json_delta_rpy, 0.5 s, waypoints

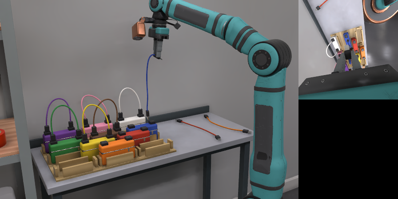R 598 11 426, 4 10 -99, -93 36 -1, 19. Base. Camera -441 1145 645, 67 -69 -27, -72 -69 -3

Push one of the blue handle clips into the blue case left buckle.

{"arm": {"position": {"x": 5.9, "y": -1.2, "z": -6.7}, "rotation": {"roll": 0.0, "pitch": 0.1, "yaw": 4.8}, "grip": 0.00}, "base": {"forward": -0.1, "left": -0.1, "turn_left": 0.0}}
